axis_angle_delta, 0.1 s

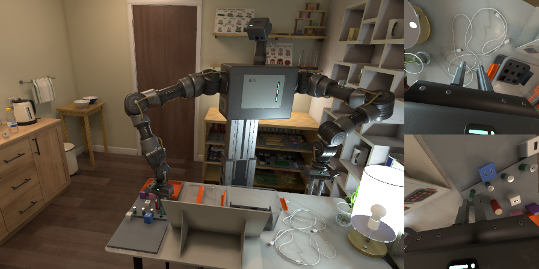R 266 -515 90, 0 0 -100, -55 -84 0, 13. L 449 158 233, 8 -5 -100, -23 -97 3, 26. Base. Camera 1248 -516 838, -92 18 -36, 18 98 3

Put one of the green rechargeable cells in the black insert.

right position: 0.3 2.6 4.3; rotation: 0.01 0.01 1.00 1.0; gripper: 0.0
left position: 0.0 0.0 0.0
base: 0.0 0.0 0.0
